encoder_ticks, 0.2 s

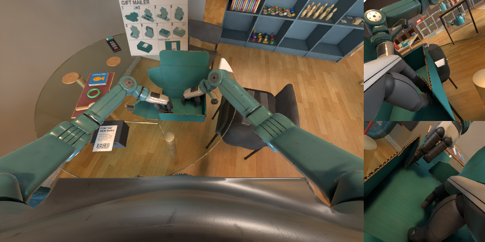R joints 51 13 -44 68 64 -68 -51, 537 -45 18, 0 0 -100, 19 98 0, 29, tips 15 16 125, 15 76 125, 6 43 74. L joints 46 24 -45 71 94 -71 -65, 474 70 33, -17 -29 -94, -8 96 -29, 0, tips 14 -41 124, 17 -52 125, 6 -44 68. Torso joints 278. Base. Head 0 62. Camera 142 0 564, 47 0 -88, 0 -100 0
2625,2196,1543,2816,2774,1274,1471,29,15,16,125,15,76,125,6,43,74,2573,2320,1541,2861,3118,1240,1311,0,14,-41,124,17,-52,125,6,-44,68,278,0,0,2048,2048,2752

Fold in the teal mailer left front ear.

2618,2192,1542,2796,2774,1287,1456,26,15,21,125,14,80,126,6,44,74,2573,2322,1530,2884,3102,1240,1342,0,15,-43,123,17,-49,124,6,-44,68,277,0,0,2048,2048,2752
